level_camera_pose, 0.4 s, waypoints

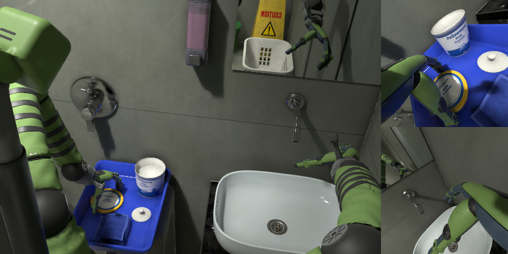R 377 759 904, -38 61 69, 89 3 46, 118, tips 15 -28 141, 23 110 144, 6 110 144. L -255 1159 1111, 0 100 0, -49 0 -87, 118, tips 16 18 143, 24 -121 140, 5 -124 144. Camera 1877, 3 59 80, 100 -4 0
R594690476462561569589503546118t500500500i500500500m500500500 L436790528500600500451500413118t500500500i500500500m500500500

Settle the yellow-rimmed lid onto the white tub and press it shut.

R594690476462561570589503546118 L436790528500600500452500413099t499497501i499515504m501516500
